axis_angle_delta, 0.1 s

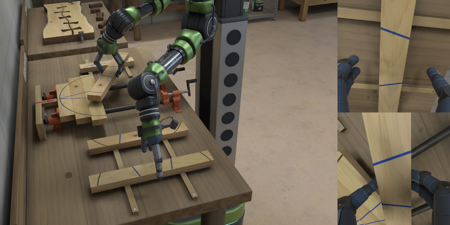R 342 -92 119, 1 1 -100, -88 48 0, 49, tips 0 -32 145, 12 34 147, -12 34 147. L 319 480 67, 0 0 -100, 1 100 0, 121, tips 0 70 145, 12 -69 147, -12 -69 146. Base. Camera 546 1368 799, -26 -81 -52, -95 31 -2

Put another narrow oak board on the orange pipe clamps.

right position: 0.7 4.3 0.2; rotation: 0.04 0.00 1.00 13.5; gripper: 3.4; thumb: 0.0 2.2 -0.6; index: 0.0 -1.8 -0.4; middle: 0.0 -1.9 -0.4
left position: 0.0 0.0 0.0; gripper: 12.2; thumb: 0.0 -0.1 0.0; index: 0.0 0.1 -0.1; middle: 0.0 0.0 0.0
base: 0.0 0.0 0.0
